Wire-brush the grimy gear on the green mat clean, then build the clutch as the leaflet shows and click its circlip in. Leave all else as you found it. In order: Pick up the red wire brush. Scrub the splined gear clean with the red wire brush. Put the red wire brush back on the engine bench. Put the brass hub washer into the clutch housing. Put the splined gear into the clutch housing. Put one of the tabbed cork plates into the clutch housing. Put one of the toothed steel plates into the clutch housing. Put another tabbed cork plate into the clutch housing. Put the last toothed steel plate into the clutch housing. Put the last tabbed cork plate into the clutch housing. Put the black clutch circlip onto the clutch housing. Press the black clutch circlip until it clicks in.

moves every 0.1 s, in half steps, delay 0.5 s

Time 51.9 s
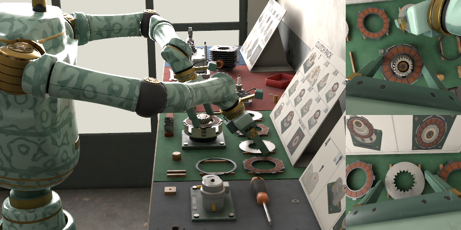C518 R555655640553584512521500402110e478597580 L517639657536592484460500408105e476579734

hold
hold
hold
R500498500
hold
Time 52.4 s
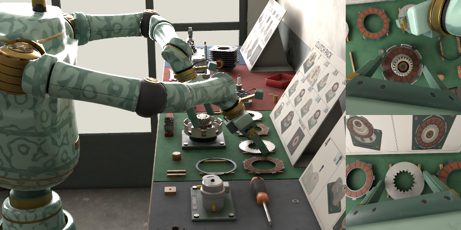C518 R556655640553584512521500402103e478597580 L518639657536592484460500408110e476579734

hold
R498498502
hold
L498492502
L503462507
R498492500 L512434514
R494466501 L531450539499496496500
R487440506500496500500 L549486564499494494500
R467430517500484500500 L562512582497494493500
R447430528500474500500 L566518587497494493500
R435434531500468500500 L566518587497494491500
R428438534500466502500 L566518585497494491500
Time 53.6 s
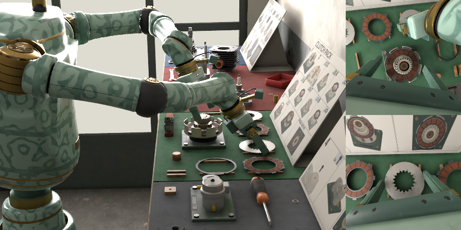C518 R555654640553584512521500402103e479595580 L520630659536592484461500408110e474575737

R421454539500466502500 L568518587497492491500
R415472542500466502500 L568518587500492490500e485512518
R409488543500466502500 L566518587500494490500e490510511
R409498541500468500500 L564522583497494491500
R426512535500474500500 L551540566497494491500
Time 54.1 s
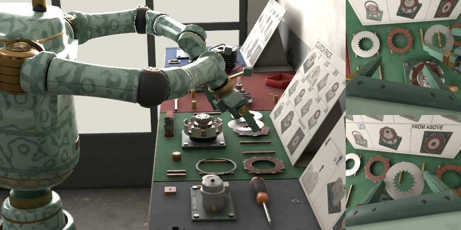C518 R544636645550584522540500408103e480586570 L536634681543589484466500406110e468579747

R450524525500482502500 L534556544499494492500
R474518512500490502500 L517540521
R490506502
R496500499
hold
